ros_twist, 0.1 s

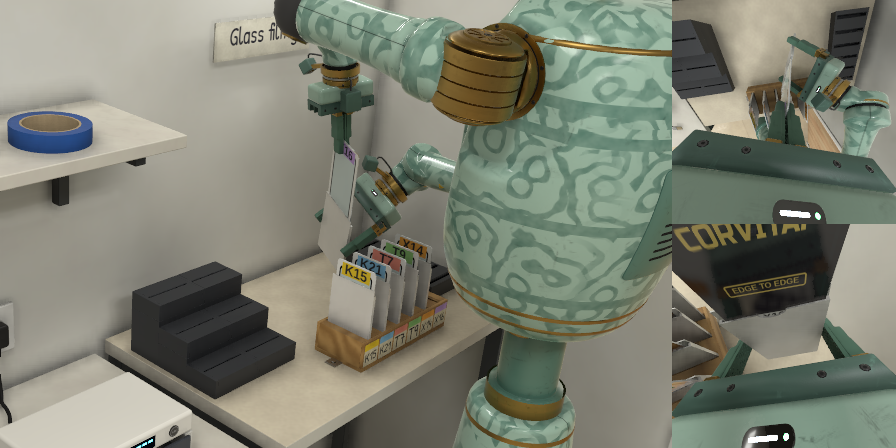R 494 -77 158, 40 66 -64, 91 -24 33, 93. L 470 -41 347, -5 -12 -99, -29 -95 13, 1. Base. Camera -607 1243 875, 59 -71 -38, -74 -67 10

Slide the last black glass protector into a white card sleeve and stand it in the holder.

right_twist: {linear: {x: 0.000, y: 0.000, z: 0.000}, angular: {x: 0.00, y: 0.00, z: 0.00}}
right_gripper: {position: 0.082}
left_twist: {linear: {x: 0.000, y: -0.018, z: -0.148}, angular: {x: -0.16, y: -0.19, z: 0.01}}
left_gripper: {position: 0.000}
cmd_vel: {linear: {x: 0.000, y: 0.000}, angular: {z: 0.00}}
